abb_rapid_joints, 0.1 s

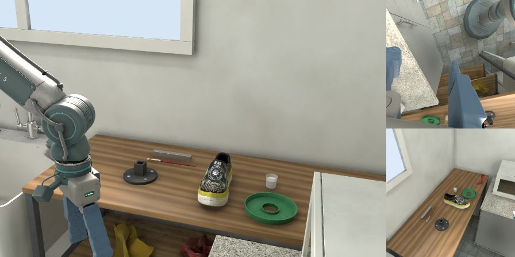R joints 44 22 107 0 51 -44, 396 -356 198, 0 0 -100, 0 100 0, 90. Torso joints 266. Base. Camera 128 -1000 692, 61 71 -36, 76 -65 3
MoveAbsJ [44.2,22.4,106.5,-0.1,51.1,-44.2], vmax, fine, tool0;
g_MoveTo 90.0;
Set_torso [266.3];
Set_base [0.0,0.0,0.0];

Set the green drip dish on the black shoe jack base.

Set_base [50.5,-37.9,4.0];
